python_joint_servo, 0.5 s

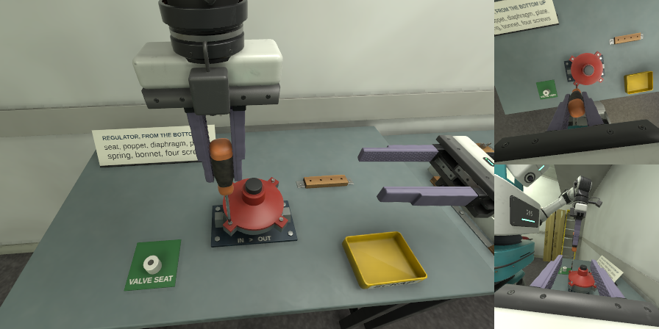R joints 5 66 -5 105 155 -74 96, 374 -201 240, 0 100 0, 100 0 0, 70. L joints 135 17 -109 102 -48 80 77, 365 34 256, 0 0 -100, 7 -100 0, 29. Torso joints 369. Base. Head 0 46. Camera 150 0 489, 70 0 -72, 0 -100 0
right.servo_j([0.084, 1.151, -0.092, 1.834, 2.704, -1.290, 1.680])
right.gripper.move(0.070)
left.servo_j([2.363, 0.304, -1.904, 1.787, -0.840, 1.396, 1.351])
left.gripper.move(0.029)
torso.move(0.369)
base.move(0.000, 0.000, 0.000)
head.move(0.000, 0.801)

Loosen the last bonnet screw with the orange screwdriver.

right.servo_j([0.081, 1.150, -0.091, 1.834, 2.704, -1.291, 1.678])
left.servo_j([2.189, 0.349, -1.708, 1.789, -0.989, 1.534, 0.292])
left.gripper.move(0.000)
head.move(-0.003, 0.800)
